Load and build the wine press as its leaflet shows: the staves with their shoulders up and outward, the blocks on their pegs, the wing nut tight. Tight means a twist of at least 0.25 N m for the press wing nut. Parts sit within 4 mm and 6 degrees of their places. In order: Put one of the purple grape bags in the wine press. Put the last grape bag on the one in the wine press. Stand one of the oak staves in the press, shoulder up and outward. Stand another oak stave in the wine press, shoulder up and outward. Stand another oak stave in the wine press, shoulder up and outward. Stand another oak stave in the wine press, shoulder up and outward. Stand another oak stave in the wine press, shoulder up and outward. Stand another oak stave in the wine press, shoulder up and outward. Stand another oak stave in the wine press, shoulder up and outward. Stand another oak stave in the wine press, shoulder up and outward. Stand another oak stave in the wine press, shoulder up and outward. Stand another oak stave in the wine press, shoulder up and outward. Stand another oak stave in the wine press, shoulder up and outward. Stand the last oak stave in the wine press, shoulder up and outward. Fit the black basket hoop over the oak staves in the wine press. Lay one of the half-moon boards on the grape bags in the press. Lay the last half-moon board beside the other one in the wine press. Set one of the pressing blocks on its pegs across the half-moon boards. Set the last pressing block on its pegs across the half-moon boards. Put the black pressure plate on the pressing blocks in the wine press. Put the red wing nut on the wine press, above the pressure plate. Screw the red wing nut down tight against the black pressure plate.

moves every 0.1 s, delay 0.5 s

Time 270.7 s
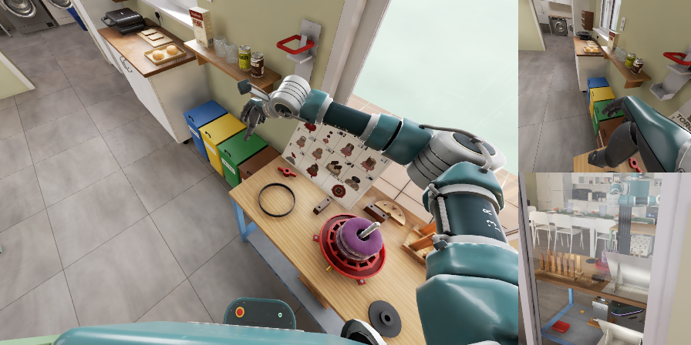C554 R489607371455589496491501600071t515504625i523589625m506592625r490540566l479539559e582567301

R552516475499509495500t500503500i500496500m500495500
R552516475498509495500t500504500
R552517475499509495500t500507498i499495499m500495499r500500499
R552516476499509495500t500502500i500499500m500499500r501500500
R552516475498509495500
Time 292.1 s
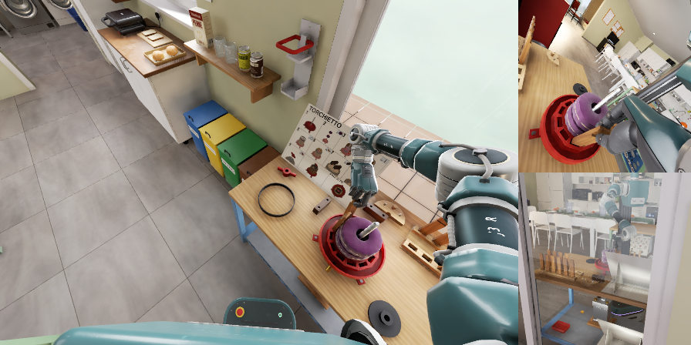C554 R581651328491596475502475403004t514535625i524552626m506556625r490543556l478542551e589569296

hold
hold
hold
hold
R499498500
R500498501
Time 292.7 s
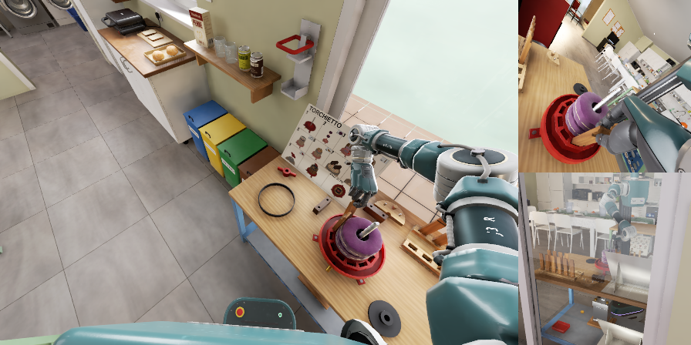C554 R581652328491596475502475403004t514535625i524553626m506556625r490543556l478542551e588570296

R502498503
R503499503
hold
R500500498502499499500
R498500493505499498500
R496500488508499498500
R495500485510500498500
R494500485510500497500
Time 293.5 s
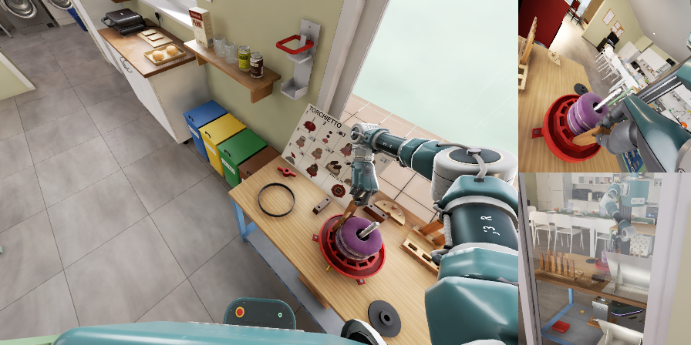C554 R582651329491596475502475403004t515535625i524553626m506556625r490543556l478542551e587570297

R493502485509500497500
R493503486509500498500
R494503488507500499500
R496502490505500499500
hold
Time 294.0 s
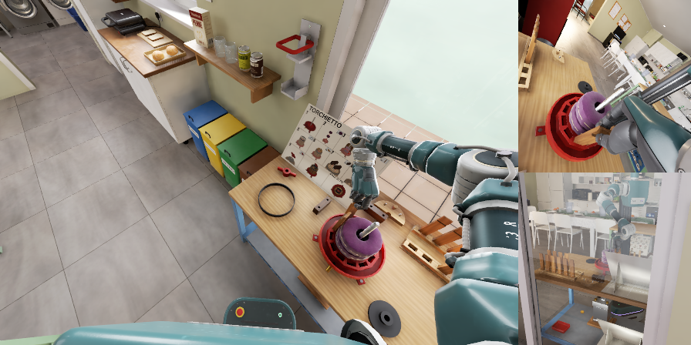C554 R581652326495599484503484401004t515535625i524553626m506556625r490543556l478542551e594567291

R498500498
hold
hold
R499503498
R500506497501499501500
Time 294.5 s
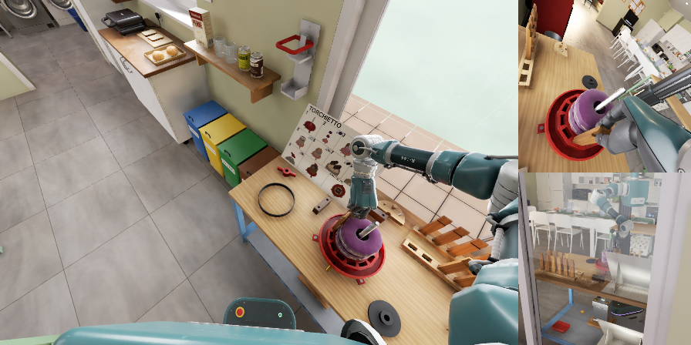C554 R579654321498600498503498400004t515535625i524553626m506556625r490543556l478542551e602564284

R499506497
R499504499
hold
R499500499
hold
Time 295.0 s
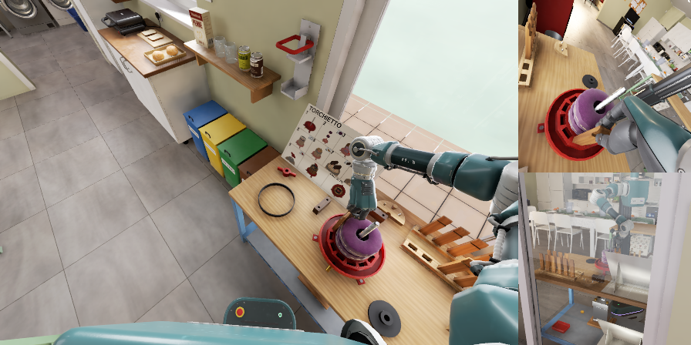C554 R579654320499600498502499400004t515535625i524553626m506556625r490543556l478542551e602564284

hold
R499500499500500499500t504510497i500501500
Rt501503499i500499500m500499499
Rt500499500i500501500m500501500
R499497499t500499500i500501500
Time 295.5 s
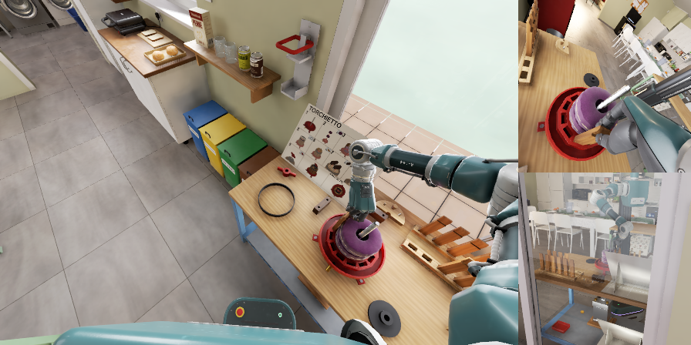C554 R579657320498600499503499400004t515535625i524553626m506556625r490543556l478542551e602565283

R499492499t500499500i500502500m500502500
R499486499t500499500i501507502m500503500
R500474501500498500500t501496499i500509500m500506500r500499501l500499501
R503466506500494500500t501491499i499513498m500511500r500499502
R512473522500481500500t501495499i499513499m500508500r500498506l500499504
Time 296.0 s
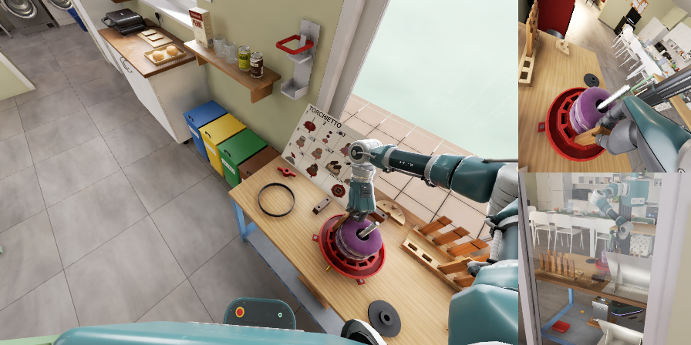C554 R579657320499600499503499400006t515533625i524553627m507557625r490543556l478542551e602565284

R524488533500468500500t500498500i500508500m500503501r500499504l501499503
R537500524500461500500t500501500i500502500r500499506l501499506e494493508
R548505504500460499500t500501500r500499505e509490490
R554506490501460499500l500499504
R556507486501459499500l500500502
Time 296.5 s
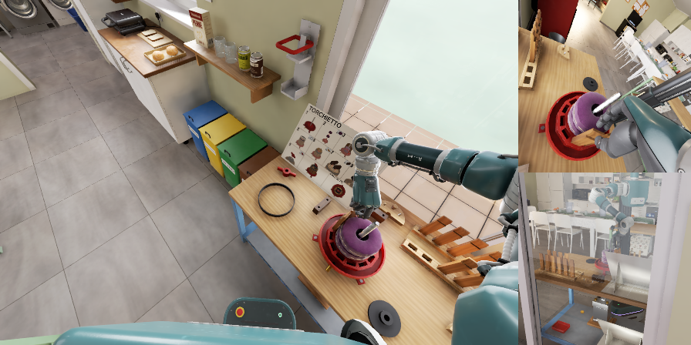C554 R580647321498600499507499400018t515528625i524560626m507564625r490542557l478541551e604560282

R555508487501459499500r500500501
R554508488501459499500
R554508488501459500500e524501451
R555508488501459500500
R555508487501459499500
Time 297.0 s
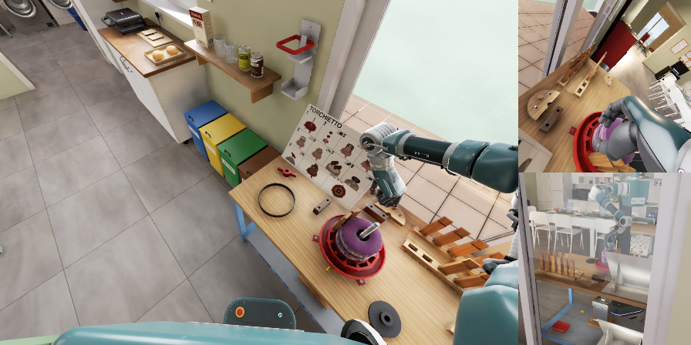C554 R600646329498600499565500424025t515526624i523567625m506567626r490540565l479539558e605556281

R555508487501459499500
R555508487501459499500
R554508487501460500500
R548509488501465500500
R539510490502471500500
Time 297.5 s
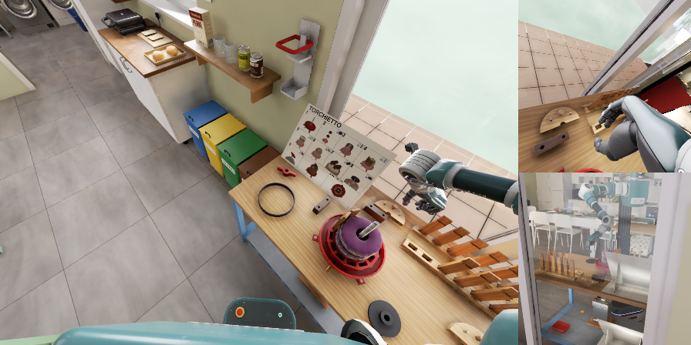C554 R629650323498600499599501487025t515526624i523567625m506567626r490540566l478539559e617554259

R523511494502482499500e499507502
R509511497e499509506
R500508498
hold
hold
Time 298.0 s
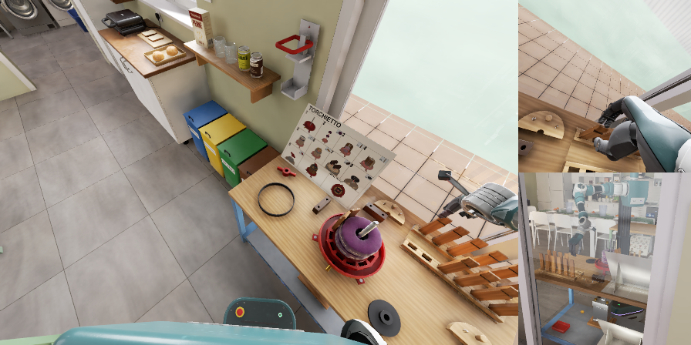C554 R656655318498600498585502553025t515526624i523567625m506567626r490540566l478539559e620555241

hold
R498499498500499500500
R498500499t500503500i501497500m500496500
R498503499500500500500t500505500i501495500m500494500
R498507499500501500500i500495500m500494500
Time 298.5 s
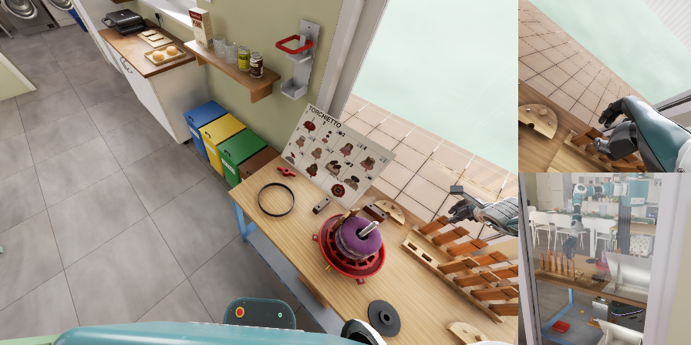C554 R662660317499600500575501566025t515526624i523567625m506567626r490540566l478539559e620557241

R498513499t500504500i500494500m500494500
R498517500500501499500t500504500i500495500m500494500
R497515499t500504500i500494500m500494500
R498510499t500504500i500494500m500494500
R498504498t500502500i500494500m500497499
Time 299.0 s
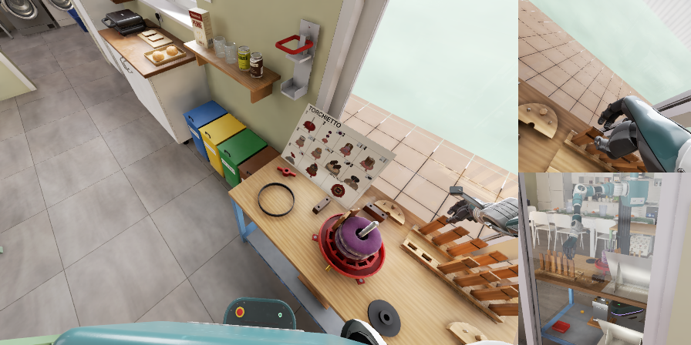C554 R662661317499600500575501566018t515530624i524563626m506562626r490540566l478539559e620557241

R498501498i500498500
Rt500507498i499498499m499497498r500500499l501500499
Rt501512497i498497498m499495498r500500497l501500497
Ri499496498
Rt501511497i499494498m500494498r500500497l500500497
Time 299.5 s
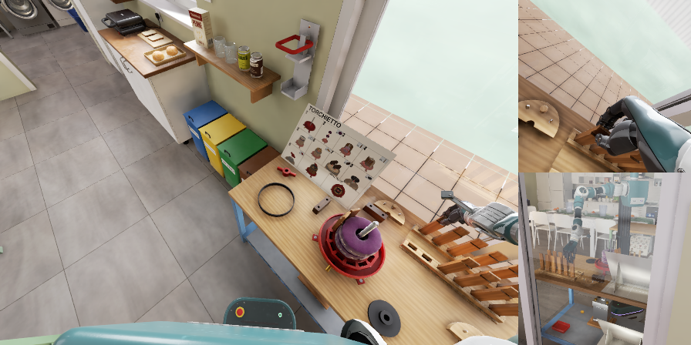C554 R662668317500600499576501565006t515533625i524555626m507555626r490540566l478539559e619560246

Rr500500497l500500498
Rl500500498
Rr500500497l501501498
hold
Rr500501497l500501498
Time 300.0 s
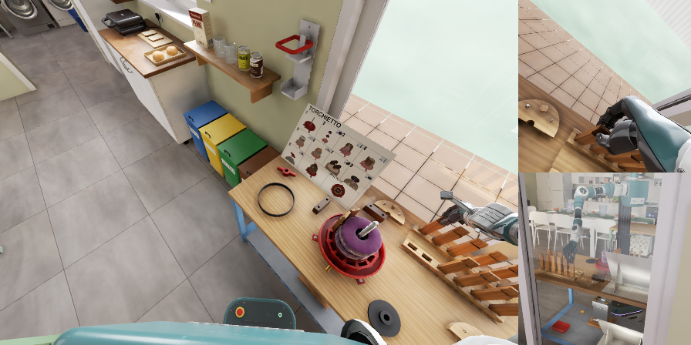C554 R662668317500600500576501565005t515535625i524555626m506554626r490540563l479539557e619561246

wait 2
R498498499r499501498l500501498
hold
R498496498
R498494498r500502499
R498490498
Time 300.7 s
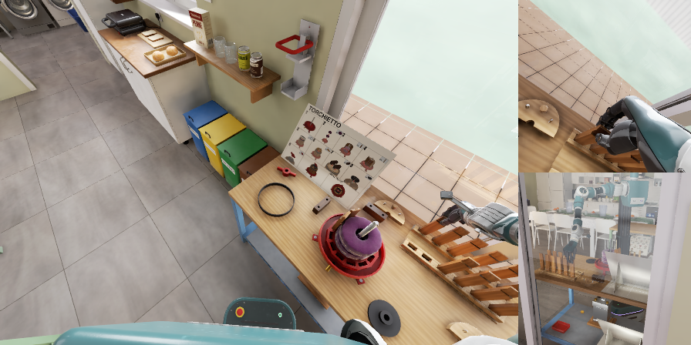C554 R662668317500600500576500565004t515535625i524555626m507554626r491541558l479541552e619561246

R498487499
R498479499501502500500
R497470499501505500500
R496462498500517499500
R493459499500530498500
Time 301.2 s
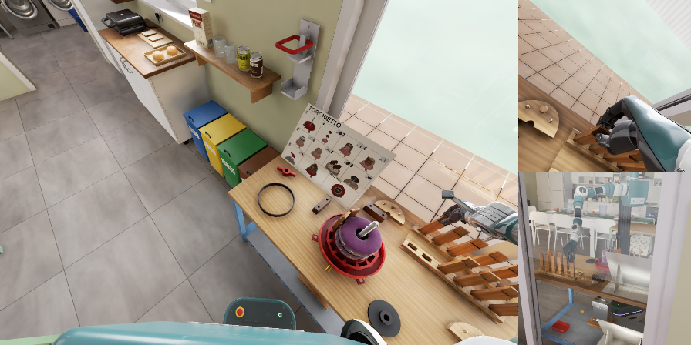C554 R662666317500600500576500565004t515535625i524555626m507554626r490543556l478542551e619560245

R483467502500538497500
R473479504499541496500
R463490507498542496500e494503542
R458496508497542496500e490503551
R455499508497542497500
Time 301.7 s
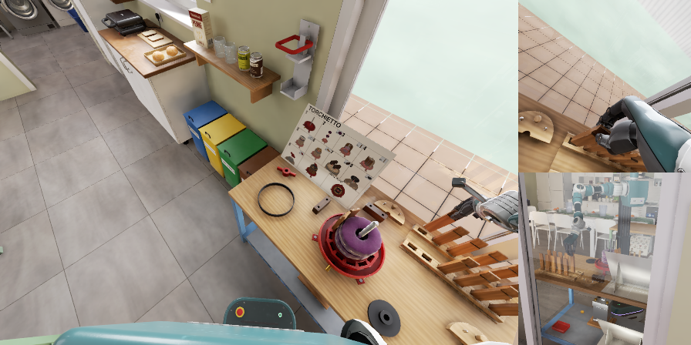C554 R661652317501600500585499552004t515535625i524555626m507554626r490543556l478542551e620556238

R455499507496542497500
R455500506496542497500
R455500507496541498500
R455500507495542499500
R455500507495542499500
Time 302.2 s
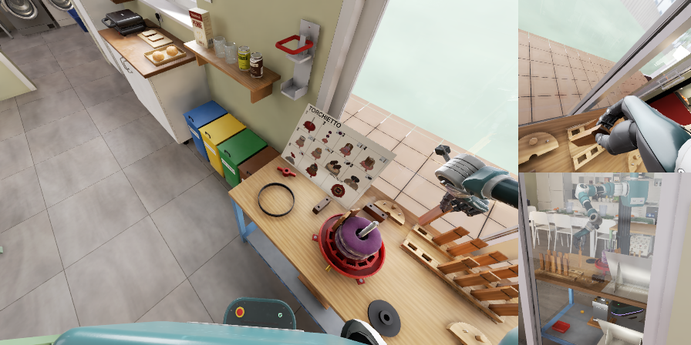C554 R646644319506600496598493482004t515535625i524555626m507554626r490543555l478542551e619555250

R455501507495542500500
R455501506496541500500e472511533
R455501506496541501500e473507529
R457500506497541501500e479508521
R460503503497538502500
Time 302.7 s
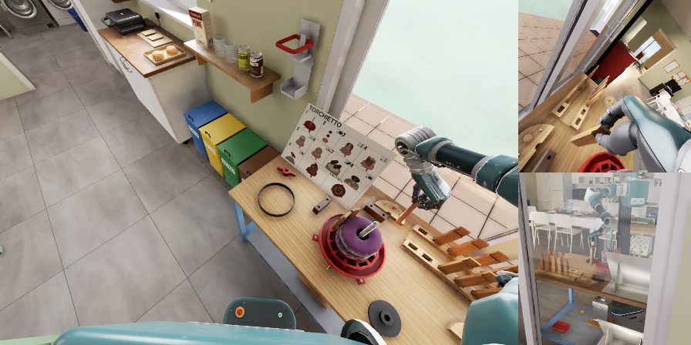C554 R624644323503599485560486421004t515535625i524555626m507554626r490543555l478542551e609561274

R465506499497532502500
R475510495498521502500
R486511493500511501500
R494507495
R497502497500501500500
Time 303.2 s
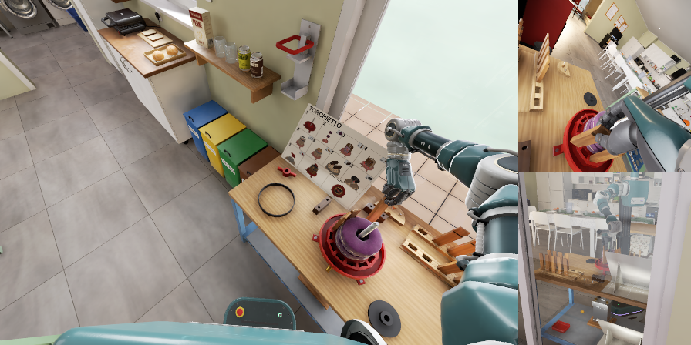C554 R602645326490597480493480402004t515535625i524555626m507554626r490543555l478542551e597566288

hold
hold
hold
R498500497502499502500
R498502495504498504500
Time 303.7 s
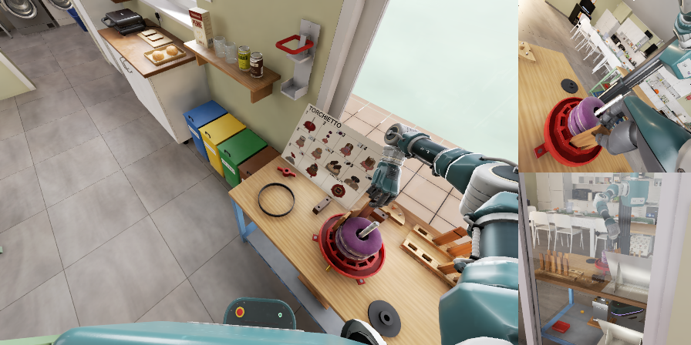C554 R593649325483597482469477408004t515535625i524555626m507554626r490543555l478542551e597570287

R499502495
R499502497
R498502499501500500500
R498502499
R499501498
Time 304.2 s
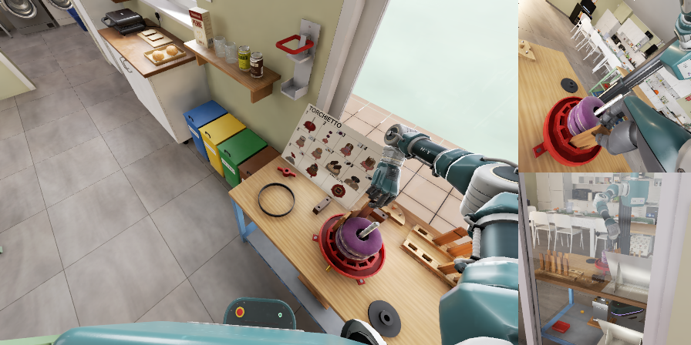C554 R593649325481597483470478407004t515535625i524555626m507554626r490543555l478542551e598571287

R499501498
R499501499
R498502499
hold
R499499499
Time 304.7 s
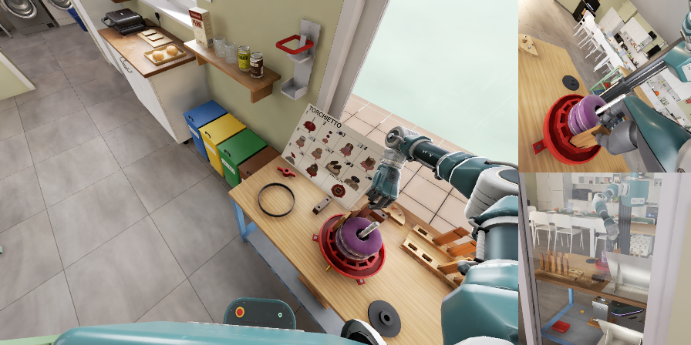C554 R592651324479597485471480406004t515535625i524555626m507554626r490543555l478542551e599571285

R499499498
hold
Rt502511497
hold
hold
R500498499
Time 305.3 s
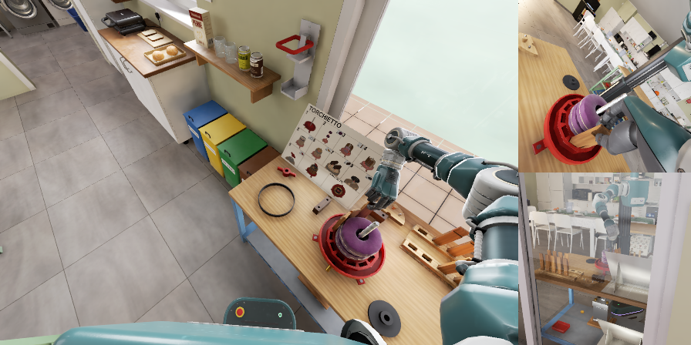C554 R593651325480597485471480406004t515535625i524555626m507554626r490543555l478542551e598571286

R502498500
R503498501
R504499501
R503499500500500499500
R500500498501500498500
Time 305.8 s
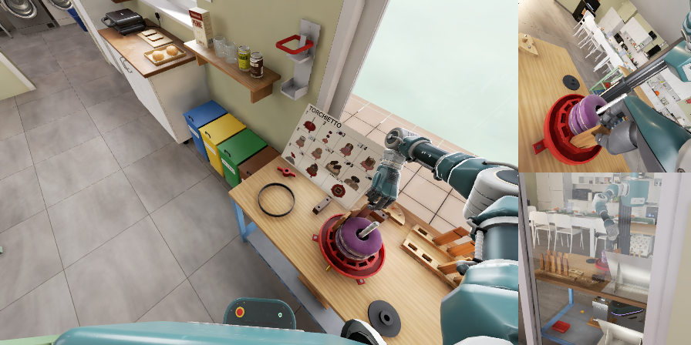C554 R593651324479597485471480406004t516535625i524555626m507554626r490543555l478542551e599571285

R496500495503500496500
R493500492504499495500
R490501491505499494500
R488501491506500494500
R488502491506500494500
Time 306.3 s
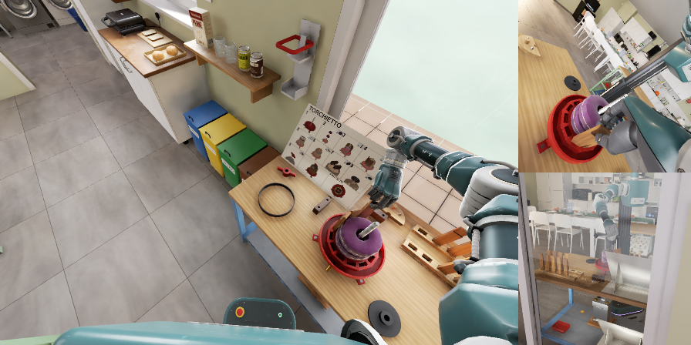C554 R595651325480597485471480406004t516535625i524555626m507554626r490543555l478542551e598572286

R488503491505500495500
R490503492504500496500
R492502494503500497500
hold
hold
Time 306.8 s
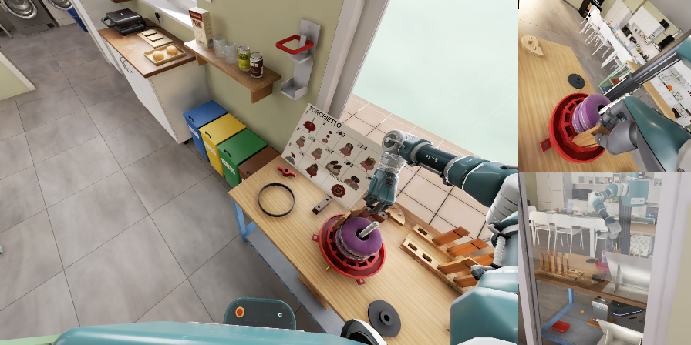C554 R591652322490599493470490405004t516535625i524555626m507554626r490543555l478542551e603568280

hold
hold
R498503498
R498507498
R498507499
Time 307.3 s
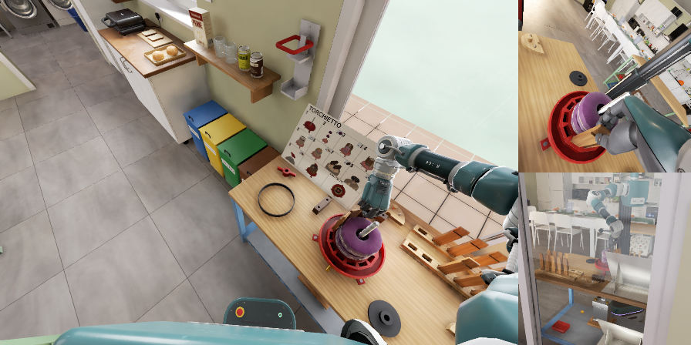C554 R588654320495600498470497405004t516535625i524555626m507554626r490543555l478542551e607567277

R499504499
R499502499
hold
hold
hold
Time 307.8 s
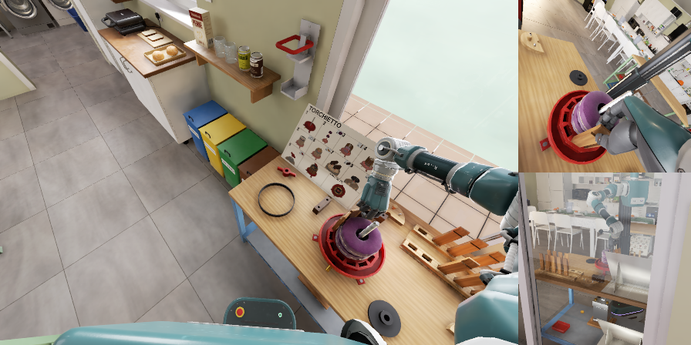C554 R588656320495600498470497405004t516535625i524555626m507554626r490543556l478542551e606567277

Rt500506498i499497499m500497498
R499500499t500501500i500499500m500499500
Rt500499500i500501500m500501500
R499498499t500498500i500502500m500502500
R498493499t500498500i500503500m500503500
R498485499t500498500i500503500m500503500
R499472499t500493499i500509499m500510499r500498504l500499503
R499459498i500509499m500510499
R499450498t500496499r500498507l501498506
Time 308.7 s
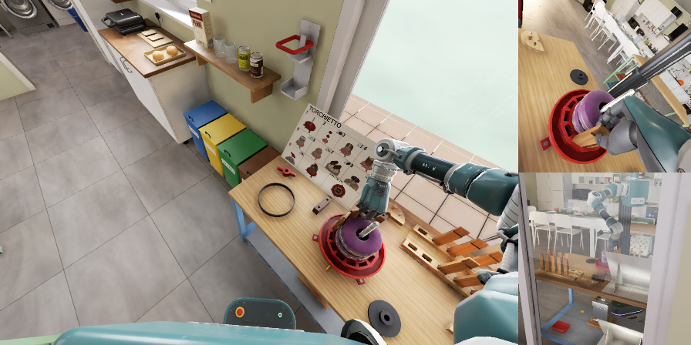C554 R588657320495600498470497405007t516533625i524556626m507555627r490543555l478542551e606568277

R499446498t500499500l500499504
R499448499t500501500l500500503
R498454499r500500502l500500502e505482493
R498466499r500500502
R499479499r500500502
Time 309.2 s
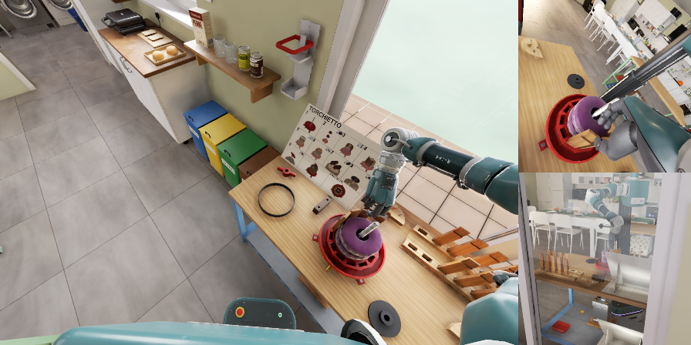C554 R588643320495600499470497405024t515526624i524565625m507566625r490541559l478541553e608563274

R499490499r500500502l500500501
hold
hold
Rl501499501
hold
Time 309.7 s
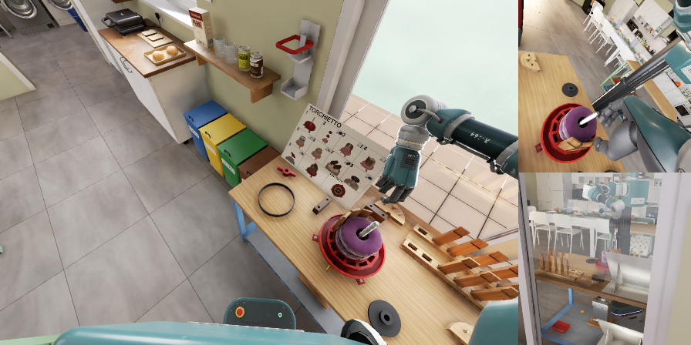C554 R588621320495600499470497405025t515527624i524567625m507567626r490540565l478540558e612554270

R498500499
R495501500501501502500
R491502501502502504500
R488503502502502506500
R484504503502503508500
R479505505503504510500e499510501
R475505506504505512500e500512498
R473504507504506514500e500513497
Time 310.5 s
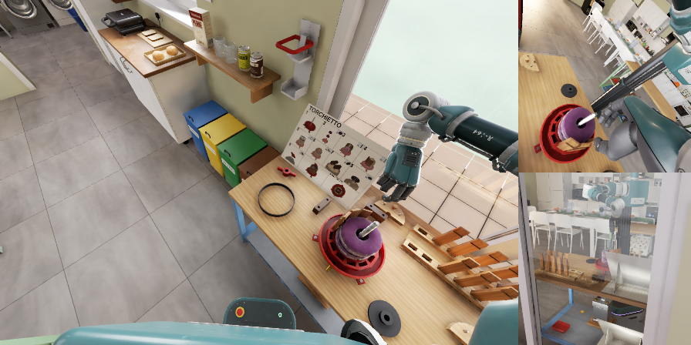C554 R587620320494600499470497405025t515527624i524567625m507567626r490540566l479539560e612554270

R471503508505507516500e500514497
R469501510505508518500e499517498
R467499512505510520500e499518496
R467496514505513521500e499519496
R469493516505515522500e500519493
